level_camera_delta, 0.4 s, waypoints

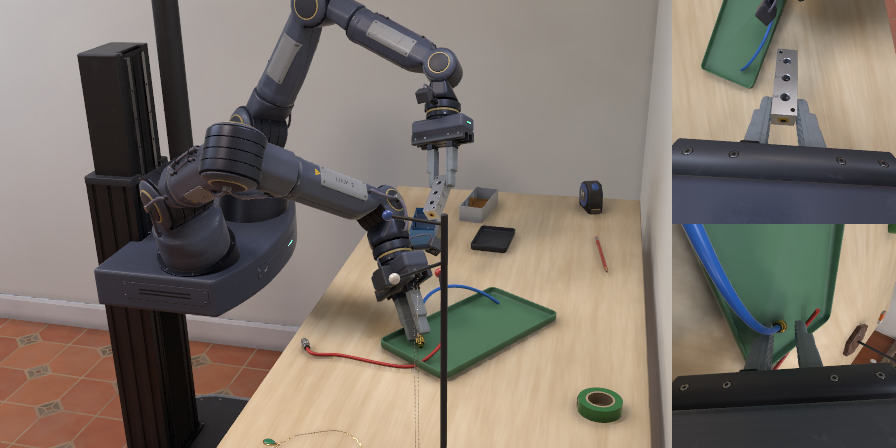R 105 704 1268, 23 72 -65, 48 -67 -57, 22. L 178 544 1553, -6 84 -54, -82 26 50, 25. Camera 734, -2 37 93, 100 4 0

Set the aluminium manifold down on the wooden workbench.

R502497497 L500500500500500500475
